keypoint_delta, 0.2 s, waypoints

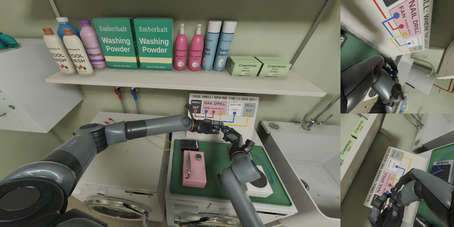R 257 473 424, -50 3 87, 81 37 45, 0, tips 23 44 122, 24 55 121, 6 44 75, -13 40 67. L 260 453 432, 92 -29 -26, -39 -81 -44, 16, tips 17 -25 108, 26 -72 108, 6 -43 76, -13 -40 66. Base. Camera 703, 0 66 75, 100 0 0

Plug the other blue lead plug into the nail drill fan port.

R499500500496499498503502502t498497501i499494497m500500499r500500499 L489500505502504502498497498t499500499i499505501m500498501r500500501 B500500500
